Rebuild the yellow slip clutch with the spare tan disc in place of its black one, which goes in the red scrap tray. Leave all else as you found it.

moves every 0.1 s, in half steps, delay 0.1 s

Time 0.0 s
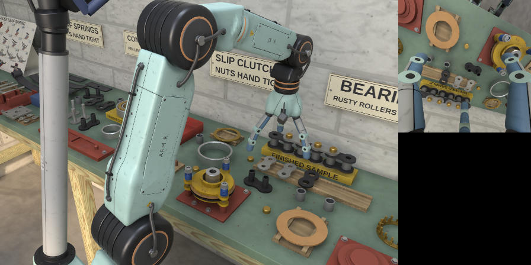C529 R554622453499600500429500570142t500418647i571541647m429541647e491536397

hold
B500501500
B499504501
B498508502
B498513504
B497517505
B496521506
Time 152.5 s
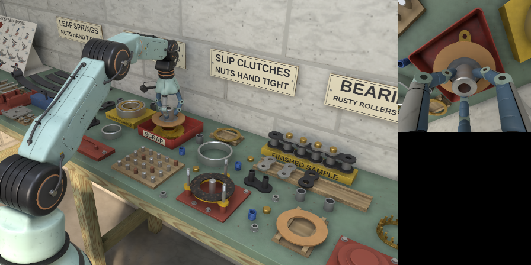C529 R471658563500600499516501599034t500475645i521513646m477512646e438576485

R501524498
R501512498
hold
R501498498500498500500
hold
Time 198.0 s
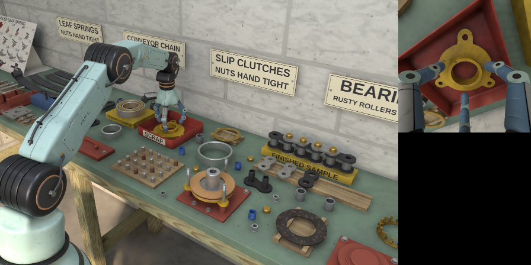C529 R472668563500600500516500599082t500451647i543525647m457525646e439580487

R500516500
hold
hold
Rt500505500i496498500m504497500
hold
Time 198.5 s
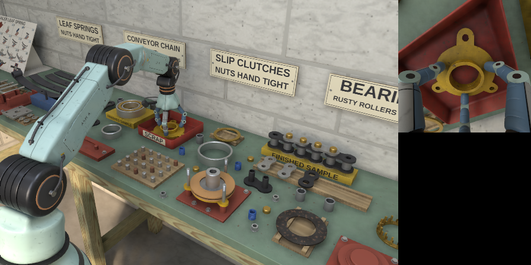C529 R472671563500600500516500599082t500451647i543525646m457525646e439580487

Rt500505500i496498500m504497500
Rt500505500i496498500m504498500
Rt500505500i496497500m504498500
Rt500505500i496498500m504498500
Rt500499500i496498500m500499500
Rt500507498i491495498m509495498
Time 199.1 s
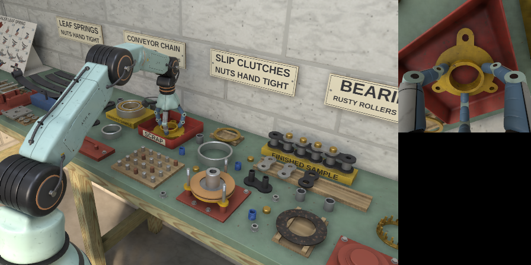C529 R472671563500600500516500599068t500458647i537521646m463521646e439580487

Rt500522494i475485492m526485491
Rt500534487i461478481m539478480
Rt500536485i458476478m542476477
hold
Rt500534486m541477478
Ri458476478
R499496502
R499486502
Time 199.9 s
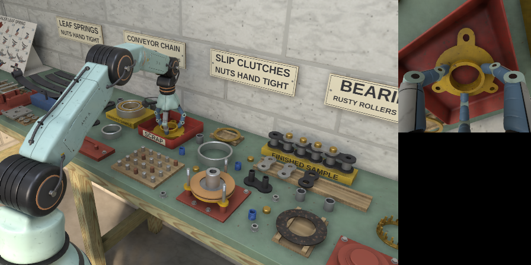C529 R472671563500600500516500599064t500461646i536521646m465520646e439580487

R500472500
R500452500
R499432497
R499426497500502500500
R501424498500504500500
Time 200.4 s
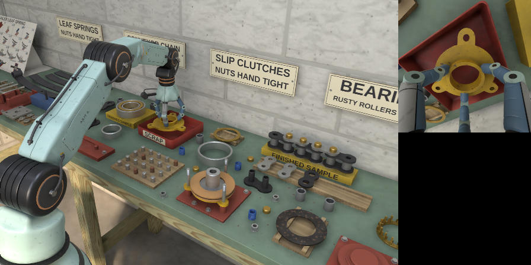C529 R472660563500600500516500599064t500461646i536521646m465520646e438577486

R501418496500508500500
R504410489500510500500
R510428468500510500500
R520452443500510500500
R531474415500512500500
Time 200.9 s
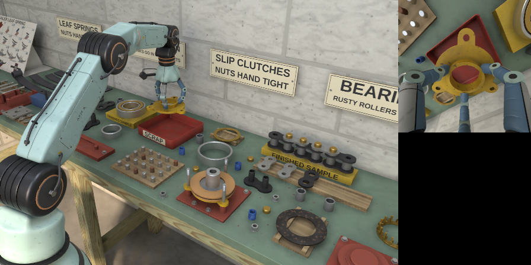C529 R473641559500600500524500597064t500461646i536521646m465520646e437570481

R538490393500512500500m542478478
R543496384500512500500
R544496382498512499500
R545494380498514499500
R545494378500514500500
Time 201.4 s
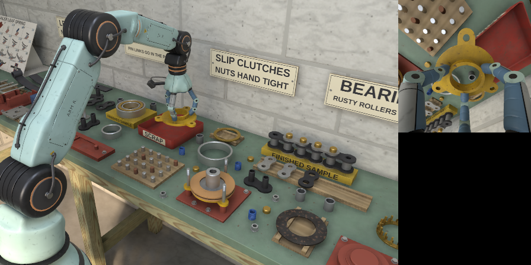C529 R485640529500600500535500594064t500462646i537521646m465520646e438552462

R543494379500514500500
R543494379497514501500
R545494380497512501500
R546494382498512499500
R545494380498514499500
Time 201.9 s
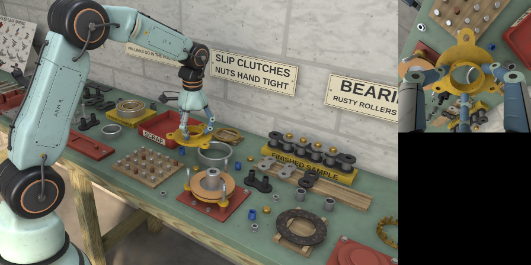C529 R499640493500600501548500588064t500462646i537521646m465520646e435542443

R544494382498514499500
R542496387498512499500
R537496403498510499500
R528498425498510499500
R519504447498508499500
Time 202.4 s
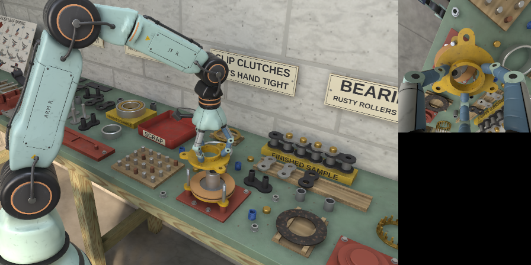C529 R509640466500600501557500582064t500462646i536521646m465520646e435540436

R510512474t500533487i457477477m542478478
R504518493
R500510500
hold
hold
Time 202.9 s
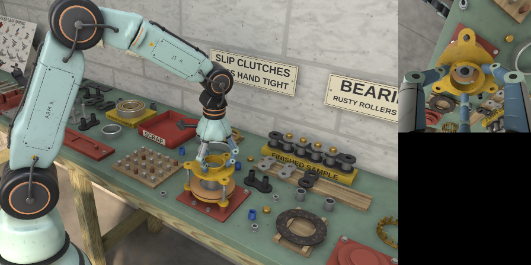C529 R511644461500600500559500581064t500462646i536522646m465520646e438540435

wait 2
R501496498
R501498496m543479477
R501504498
R500508500
R498512499
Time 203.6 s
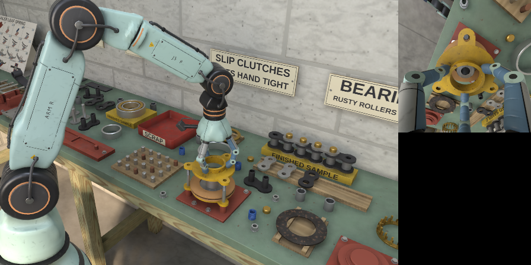C529 R511644461500600500559500581064t500462646i536522646m465521646e438540435

R498514499
R500520500
R500526500
R500530500
R500532500
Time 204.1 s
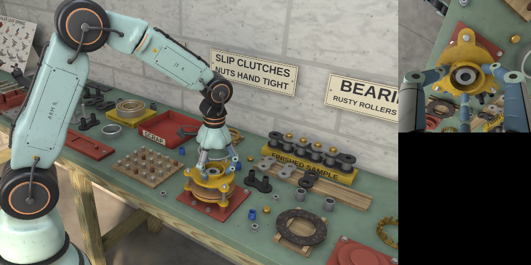C529 R511652461500600500559500581064t500462646i537521646m465521646e441542437

R500524500
R500512500
R500504500
hold
hold
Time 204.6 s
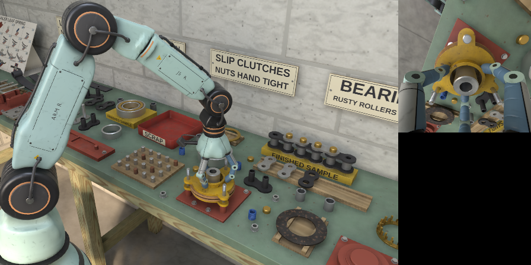C529 R511657460500600500559500581064t500462646i537521646m465521646e443543438

R500502500t500517495i476487492m524488492
Rt500501500i499500500m500500501
R500500500t500498500i502501500m498501500
Rt500496500i503502500m497502500
Rt500491500i506503500m494503500
R500500500t500491500i506504500m493503500
R500492500t500494500i506504500m495502500
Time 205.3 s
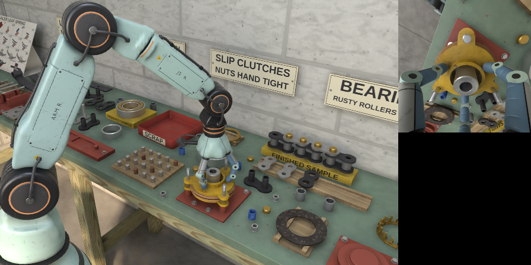C529 R511657460500600500559500581080t500452646i543525646m459524647e443543438

R500482500i503502500m498501500
R500466500i499499500
R500456500
R498462499i497498500
R500476500
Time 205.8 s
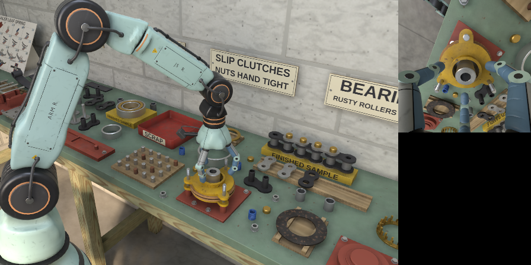C529 R511649461500600500559500581084t500450646i544526646m457525646e440542436

R502488501
R500496500
hold
hold
R503488499500504500500t500494500i505503500m495503500
R508478494500510500500t500482500i516509500m485509500
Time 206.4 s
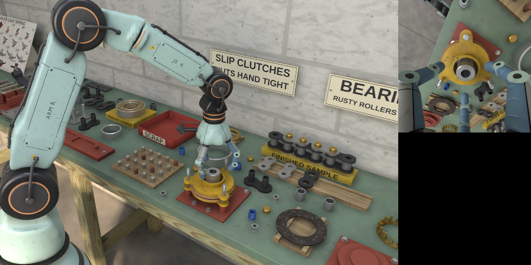C529 R511647461500600500559500581083t500450646i543525646m457525646e439541436

R526480485500516500500t500471500i525514500m475514500
R542488473500520500500t500477501i523513500m478513500
R560492464500526500500
R570494457500530500500t500494500i505503500
R580498452500532500500t500497499m499500500
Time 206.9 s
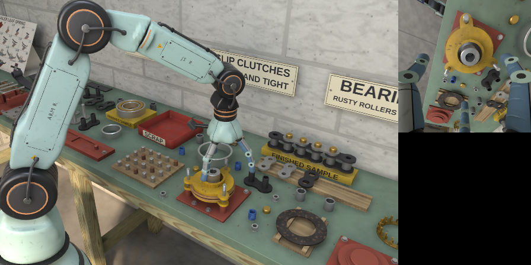C529 R520642455500600500571500570142t500420647i571541646m430541647e443542435

R585500451501532498500t500499499
R588500448501534498500
R586500448498534499500
R586500448498532499500
R586502448501534498500
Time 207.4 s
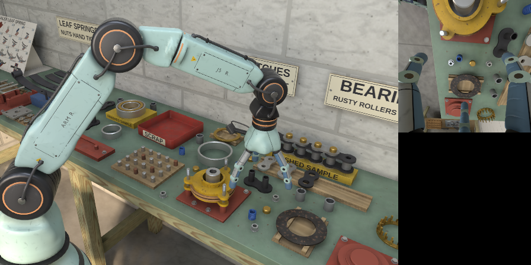C529 R545642440499600500591501541142t500418646i571541647m429541647e464555431

R583512451501536498500
R575524457501536498500
R564540464499538497500
R549552472499536497500
R531562481500532500500
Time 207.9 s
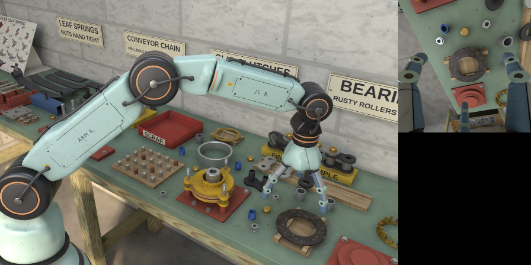C529 R564647429500600500599500512142t500418646i571541647m429541647e478568426

R518564491500528500500
R508554496501518498500
R502538501501508498500
R500516500
hold
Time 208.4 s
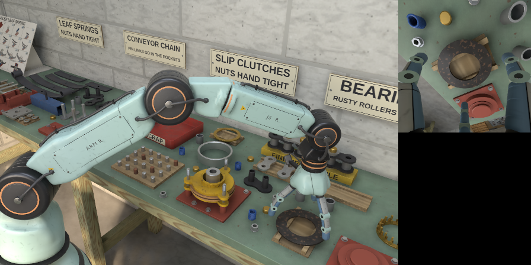C529 R569662426500600500600500490142t500418646i571541647m429541647e484577425

R500500500
hold
R499502502
R499510502
R500520500
R500532500
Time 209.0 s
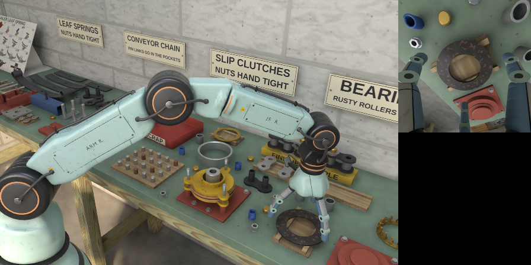C529 R569663426500600500600500490142t500418646i571541647m429541647e484577425

R500536500
R500530500
R500518500
R500508500
hold
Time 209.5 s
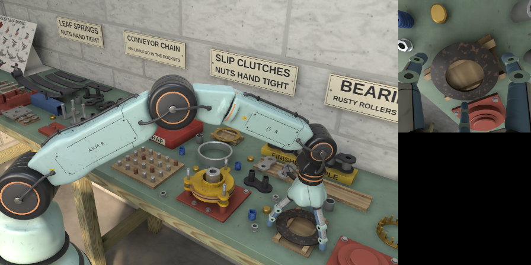C529 R569671426500600500600500490142t500418646i571541647m429541647e486580425

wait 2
Rt500506500i495497500m504498500
hold
Rt500505500m504498499
Rt500504500i497498499m503498499
Ri497498500m504498500
Rt500503500i496498500m505497500
Rt500503500i496498500m505497500
Rt500499500i499500500m501500500
Rt500502501i496498501m504498501
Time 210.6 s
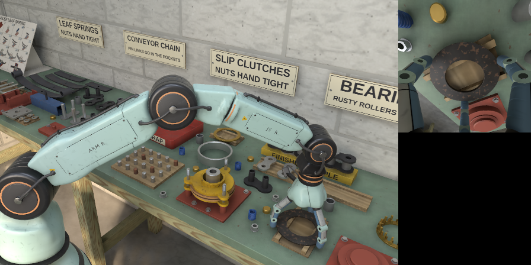C529 R569671426500600500600500490128t500427647i563536647m438536646e486580425

Rt500506502i491495502m509495502
Rt500509502i487492503m514492503
Rt500509502
R500492500m512493502
R500476500i487494502
R500456500
R500438500
R497418503500496500500
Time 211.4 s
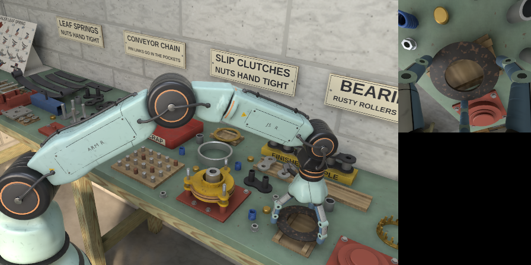C529 R569664426500600500600500490126t500427647i562535647m439534647e484577425

R493400510500494500500
R478408531500492500500
R458434560500490500500
R442464584499490502500
R432486596499492502500
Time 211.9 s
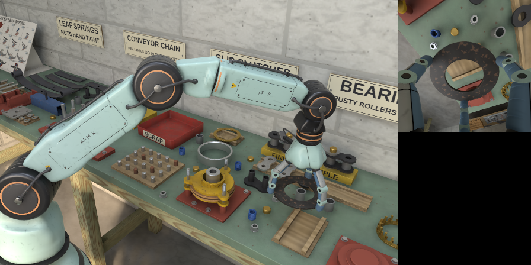C529 R564644433501600500600499496126t500427647i562535647m439534647e477567428

R428498601500492500500i488493502m512494502
R427500603500492500500
R431500600500492500500
R430500602502492501500
R428500601501492503500
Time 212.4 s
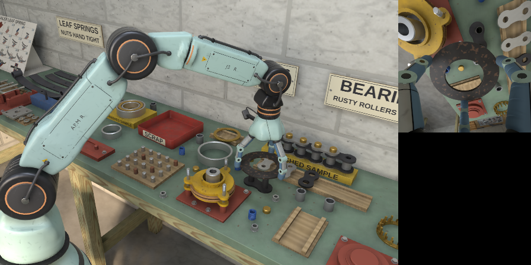C529 R542642463501600499600499505126t500427647i562535647m439535647e460555441

R427498603501492503500
R430498602500492500500
R431500600500492500500
R430500602502492501500
R428500601502492501500
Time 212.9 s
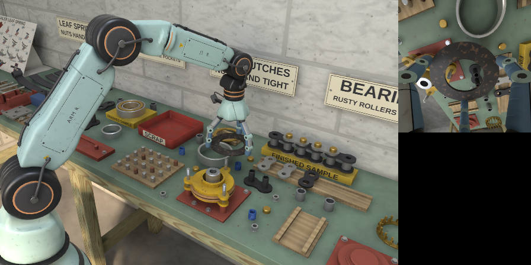C529 R524642489501600499599499512126t500427647i562535647m439535647e452552448

R428500601501490503500
R431500600501492503500
R430500602502492501500
R427500603502492501500
R430498602502492501500
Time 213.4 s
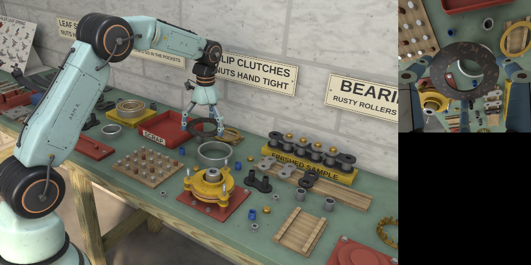C529 R504642517500600500598500520126t500427647i562535647m439535647e445554457

R431500600500492500500
R430500602500492500500
R430500602502492501500
R430504602502490501500
R432514596502490501500
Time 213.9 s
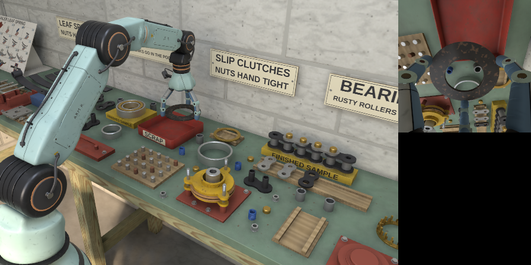C529 R485642545501600499596500527126t500427647i562535647m439535647e441562471

R443536580502492501500
R465566552502492501500
R483576526502492501500
R495558509
R499534502500498500500
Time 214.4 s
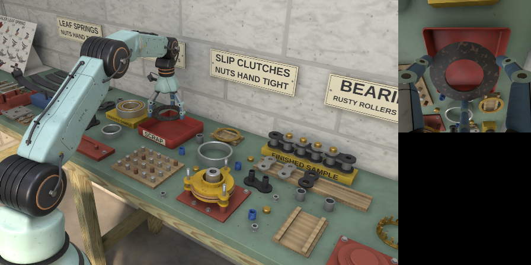C529 R472655562501600500594500535126t500427647i562535647m439535647e438574484

R501514498
hold
Ri489492502
hold
R502508501
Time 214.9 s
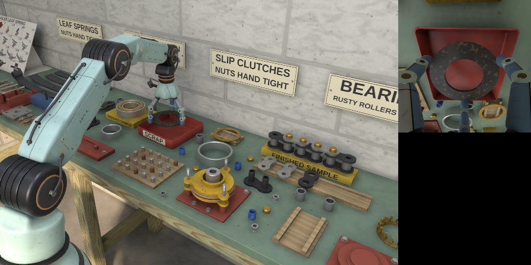C529 R472660562501600500593500536126t500427647i562535647m439535647e438576485

R502526501
R500544500
R500556500
R500550500
R500534500
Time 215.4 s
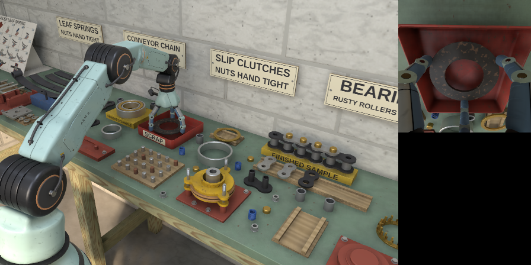C529 R472671563500600500593500536126t500427647i562534647m440535647e439580487

R500518500
Ri488494502m511494502
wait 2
Rt500504501i494497501m506497501
R500498500t500499500i500499500m501500500
Rt500498500i502501500m498501500
R500498500t500496500i504502500m497502500
R500490500t500494500i505504500m494504500
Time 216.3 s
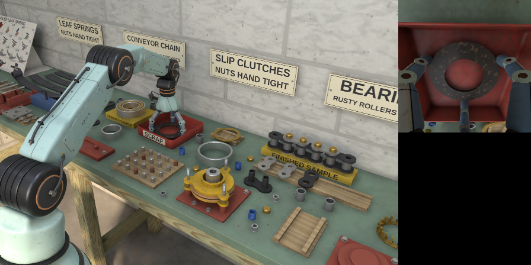C529 R472673563500600500593500536129t500425647i564535647m438535647e439581487

R500480500t500496500
R498466499
R498456499m499501500
R500462500
R502474501
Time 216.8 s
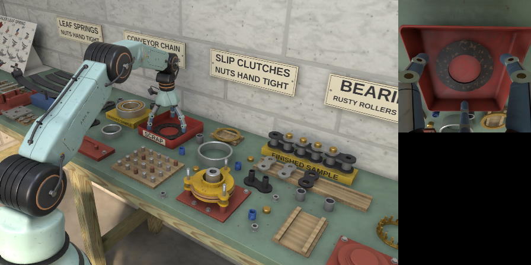C529 R472665563501600500593499536142t500420647i569539647m432540647e438577485

R500488500
hold
hold
hold
R500492500500494500500t500511500i490495500m510494500
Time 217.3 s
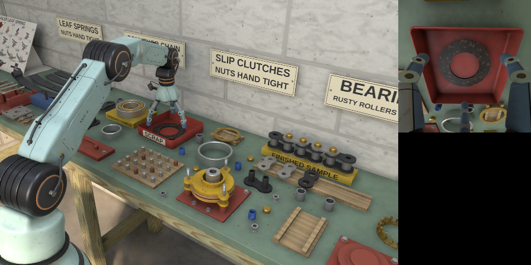C529 R472662563501600500593500536142t500420647i569539647m432540647e438577485

R500482500500490500500
R500476500500488500500t500510499i490495499m509494499
R500474500500484500500t500506499i491495499m509495499
R500462500500476500500t500505500i490494500m510494500
R501450498500470500500t500505500i489494500m511494500
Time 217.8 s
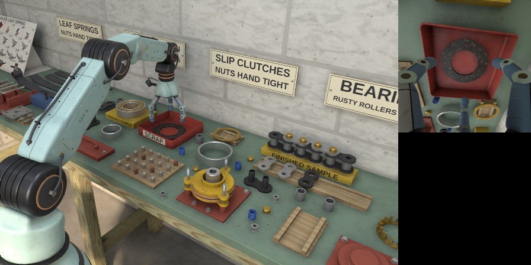C529 R472657563501600500588500547111t500435647i554531646m446531646e438575484

R502448494500466500500t500507500i489494500m511494500
R503454490500466500500t500508500i489494500m511494500
R506464481500466500500t500509500i489494500m511494500
R510476468498464499500t500509500i490494500m510494500
R515482461498464499500t500509500i490494500m510494500
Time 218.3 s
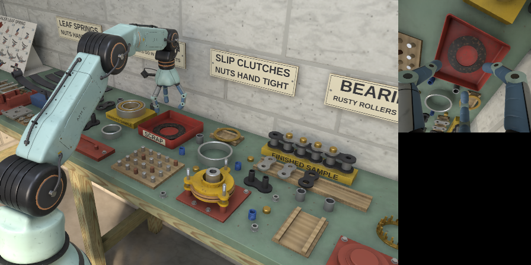C529 R473645559501600501569499573078t500446647i538522646m462522646e437570481

R516486455499464502500t500509500i490494500m510494500
R518492445499462502500t500512500i490494500m510494500
R520498437498458499500t500512500i490494500m510494500
R521500435498458499500t500512500i496497500m504497500
R521502435500458500500t500513500i496497500m504498500
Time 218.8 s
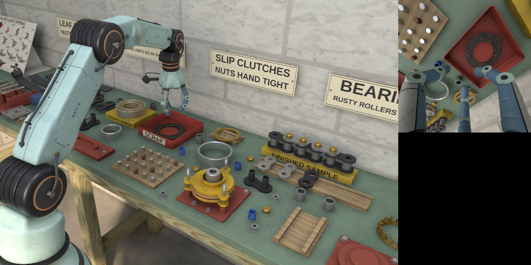C529 R478642545500600500537500593044t500463647i523514647m477513647e438560471

R523504436500456500500t500507500i499499500m501499500
R520506437498454499500t500503499i493496498m507496498
R518516445498456499500t500505500i499499500m501499500
R516528455498456499500t500504499i497499499m503499499
R513538464498454499500t500503500i502501501m498501501
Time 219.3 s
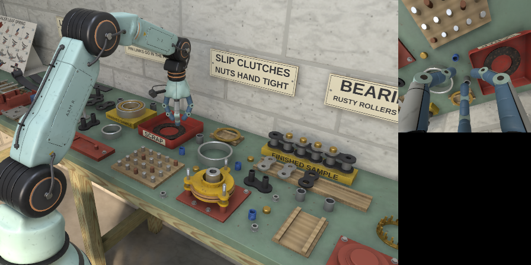C529 R483645528500600500496500600030t500475647i519511646m481511646e437552461

R510542470498454499500t500501500
R506542481500460500500
R503540490500468500500
R501538496500474500500
R501536498500478500500
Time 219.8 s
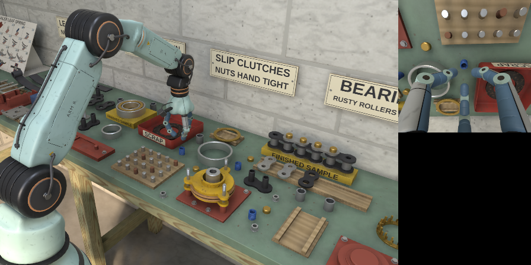C529 R486657522500600500458500591030t500476646i520511647m480511647e440553460

R501530498500486500500
R500522500500494500500
R499518502
R499518502
R500510500
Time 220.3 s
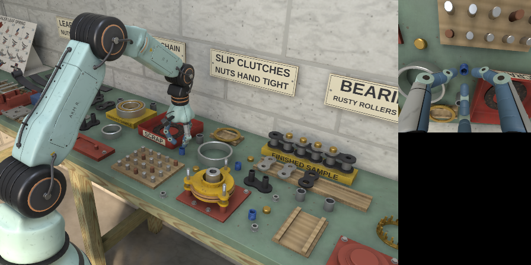C529 R486663522500600500452500588030t500476646i520511647m480511647e441555462

hold
hold
R501516498
R503532499
R502534501
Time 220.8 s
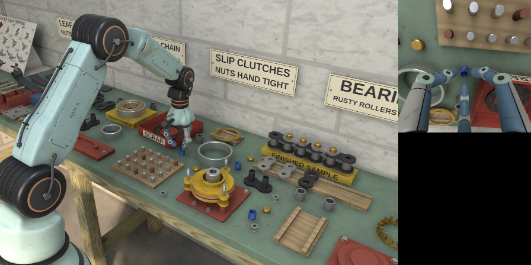C529 R486668522500600500452500588030t500476646i520511647m480511647e442556464

R500526500
R500514500
R500504500
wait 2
Rt500505500i495498500m504498500
hold
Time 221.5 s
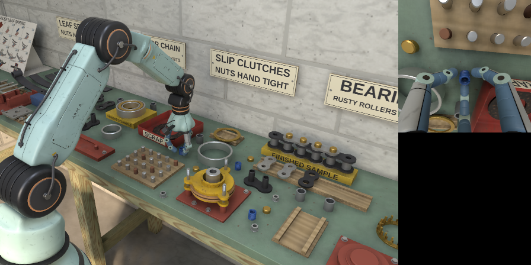C529 R486671522500600500452500588030t500477646i520511647m480511647e443558465

Rt500505500i495497500m505497500
Rt500505500i495497500m505497500
Rt500505500i495497500m505497500
Rt500501500i498499499m502499499
Rt500503498i494497497m506497497
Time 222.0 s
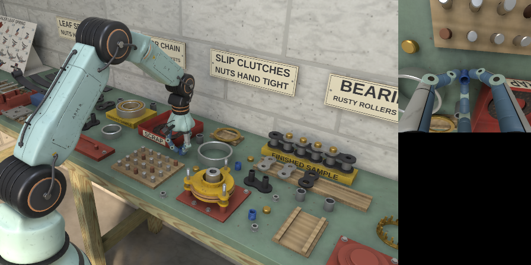C529 R486671522500600500452500588018t500483647i515509648m485509648e443558465

Rt500507496i490494494m510494494
R500498500t500509495i488493493m512493493
R500484500t500508496i489494494
R500466500m511494494
R500440500
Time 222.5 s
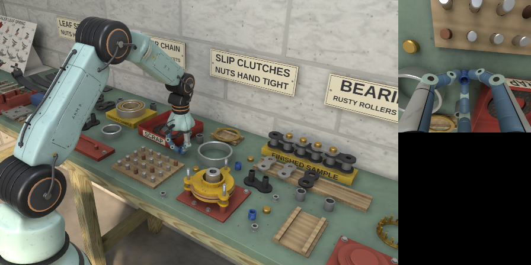C529 R486669522500600500452500588016t500484646i514508646m486508646e442556464

R501418498
R501400492
R502396482
R504418453
R508446423
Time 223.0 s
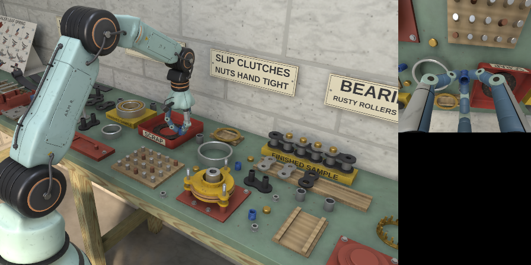C529 R486647520500600500452500588016t500484646i514508646m486508646e437549456

R511474399
R513492387
R512500382
R512502382
R514502383
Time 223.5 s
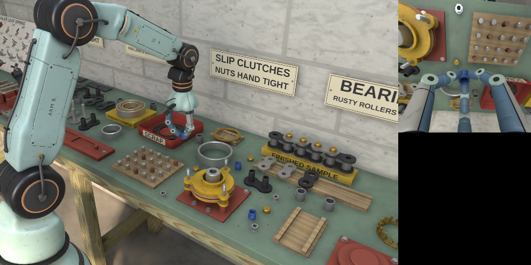C529 R489639490500600501452499588016t500484646i514508646m486508646e429538437

R513502387
R510504402
R508508423
R506518456i490493495m510493495
R504524482
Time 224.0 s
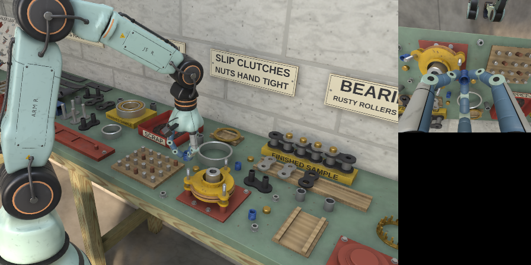C529 R492640465500600501452499588016t500484646i514508646m486508646e424535431

R501518496
R500506500498500499500
R500502500
R500500500
hold
